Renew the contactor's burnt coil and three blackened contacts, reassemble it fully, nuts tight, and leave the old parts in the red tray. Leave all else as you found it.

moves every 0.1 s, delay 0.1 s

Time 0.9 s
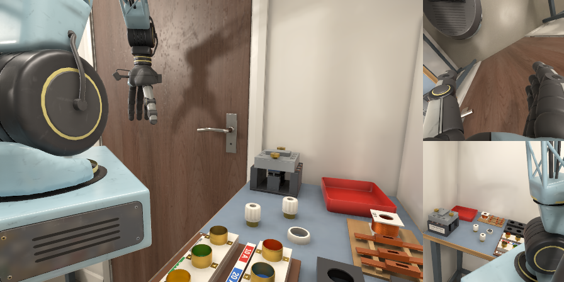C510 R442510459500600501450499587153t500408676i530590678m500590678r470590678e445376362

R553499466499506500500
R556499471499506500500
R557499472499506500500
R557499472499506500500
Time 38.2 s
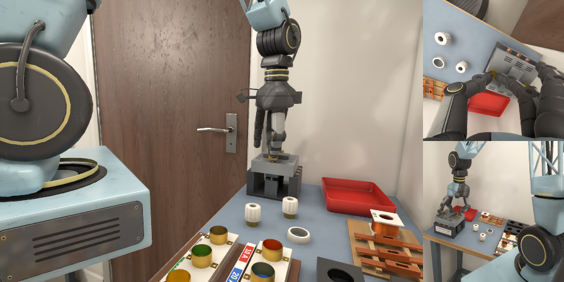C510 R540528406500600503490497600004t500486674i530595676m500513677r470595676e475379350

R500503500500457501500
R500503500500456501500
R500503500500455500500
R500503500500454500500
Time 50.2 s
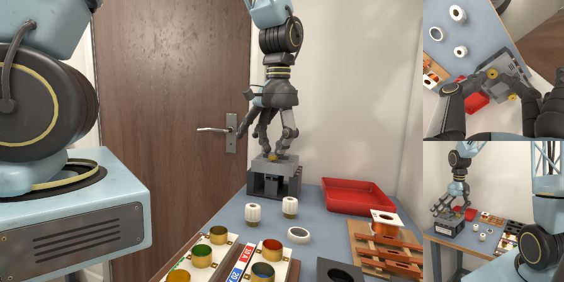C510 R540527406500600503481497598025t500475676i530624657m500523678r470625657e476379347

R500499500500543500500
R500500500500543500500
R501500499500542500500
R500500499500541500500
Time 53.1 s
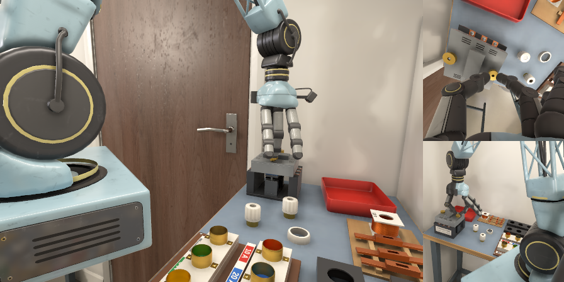C510 R540528405500600497493497400010t500482675i530620660m500515677r470621660e468380362

R500501500500467500500t500503499i500496504m500493498r500497502
R500501500500459500500t500504498i500495504m500492497r500499501
R501501500500456500500i500494505m500491497
R501501501500456500500t500505498i500492505m500490496r500501499
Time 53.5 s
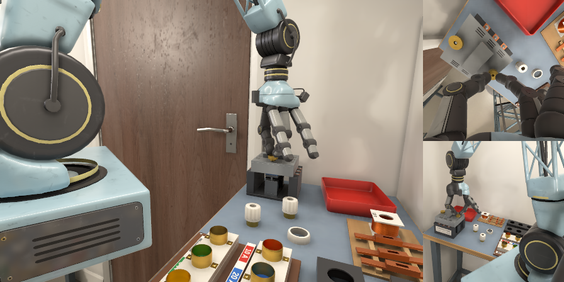C510 R540528405501600497549497413006t500484674i530614665m500514677r470613666e469380360

R501501501500456500500i500492505m500489496r500499501
R500501501500456500500t500504499i500492505m500489496r500497502
R500501501500455500500i500492505m500488495r500495503
R500501501500456500500t500505498i500492505m500487494
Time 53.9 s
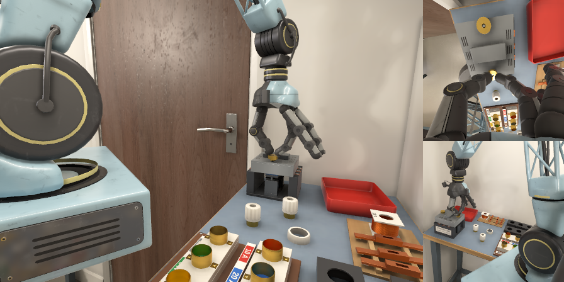C510 R540528405503600498588497452004t500486673i530606670m500513677r470612667e470379357

R500501501500457500500i500492504r500495503
R499501501500457500500i500494503r500493504
R499501500500458500500i500495502r500493504
R500501500500458500500r500494503
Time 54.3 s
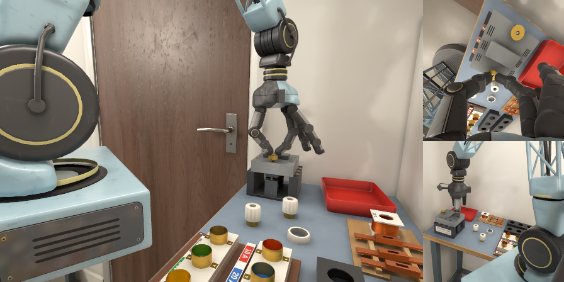C510 R540528406503600500599497514004t500486673i530598675m500513677r470605672e471379354

R500501500500458501500r500495502
R500502500500458501500
R500501500500458500500r500495502
R500501500500458500500
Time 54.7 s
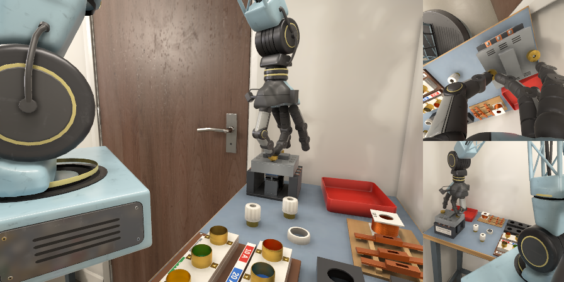C510 R540528406502600502567497574004t500485673i530595676m500512676r470598675e473379352

R500502499500458500500
R500502499500458500500
R500501499500457500500
R501502499500457500500
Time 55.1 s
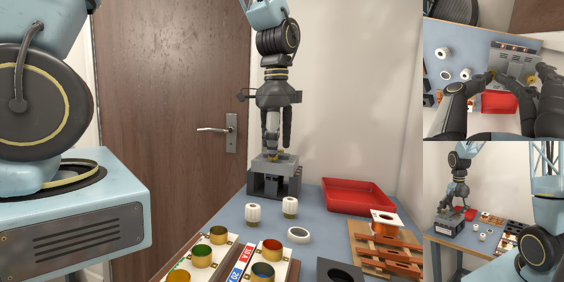C510 R540528406501600502519497598004t500486673i530595676m500512676r470595676e475379349

R501502499500456500500
R501502499500456500500e511502491
R501502499500456500500
R502502499500456500500
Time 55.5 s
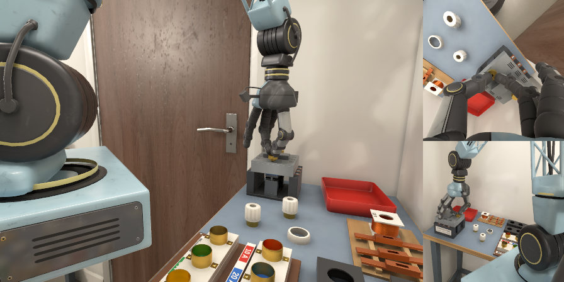C510 R539528406499600502455497589004t500486673i530595676m500512676r470595676e478380346

R502502500500456500500
R502502500500456500500
R502502500500456500500
R502502500500456500500
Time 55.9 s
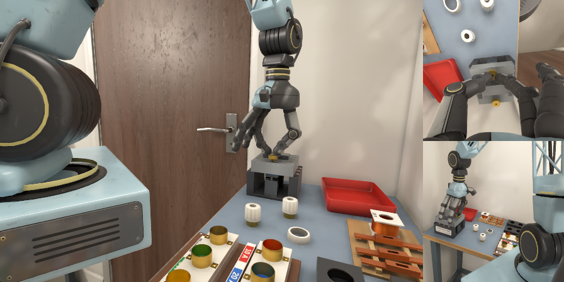C510 R539528405497600501407497537004t500486673i530595676m500513676r470595676e481381343

R502502500500457500500
R502502500500457500500
R502502500500456500500
R501502500500456500500
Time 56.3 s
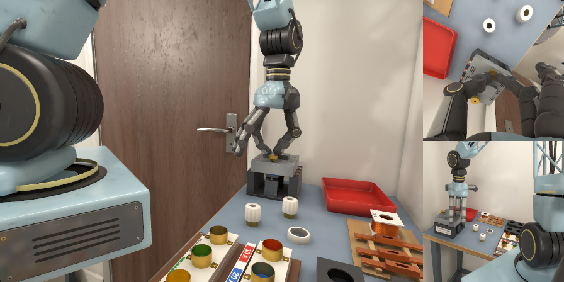C510 R539528405497600499404497473004t500486673i530595676m500513676r470595676e485382340

R501502501500462500500t500503499i500504498m500490496r500504498
R501502501500472500500t500497501i500515492m500499499r500515492
R501502501500483500500t500491502i500525484m500508501r500522487
Rt500489503i500520487m500510502r500521487
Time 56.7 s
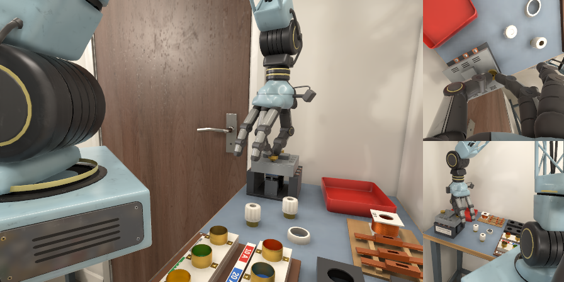C510 R540528405497600498424497435005t500485673i530609669m500514676r470608669e488383338

Rt500487503i500514490m500511502r500515489
Rt500489503i500508494m500505501r500509492
Rt500494501i500505496
R500499500t500499500
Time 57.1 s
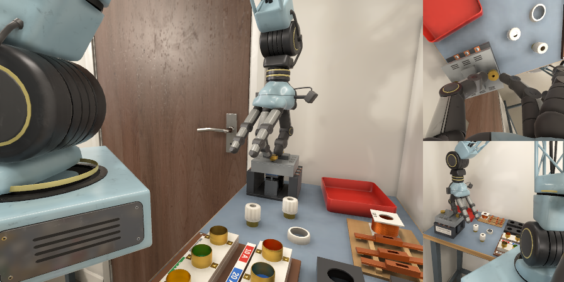C510 R540529405497600498424497435026t500474676i530623658m500523678r470622659e488383338

Rt500502500
hold
R500499500t500502500
R500496500500503500500
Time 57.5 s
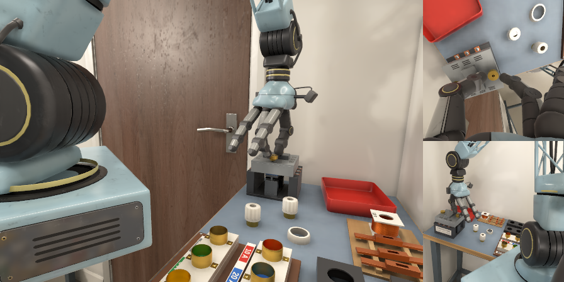C510 R540528405498600498424497435025t500475676i530624657m500523678r470624657e488383338

R499494500500509499500t500498500m500502500
R499496500500519499500
R499499501500526500500m500502500
R500500500500527500500
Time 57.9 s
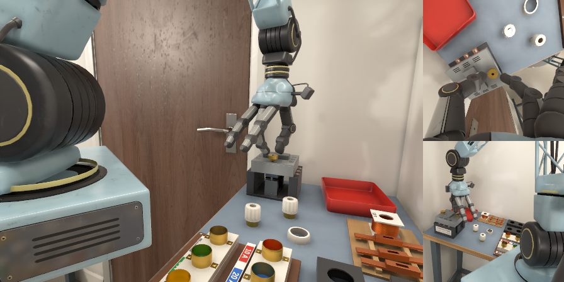C510 R539527406498600499408497460029t500473676i530624657m500525678r470624657e485382339

R500502500500521500500
R500507500500511500500
R500511500
R500509499
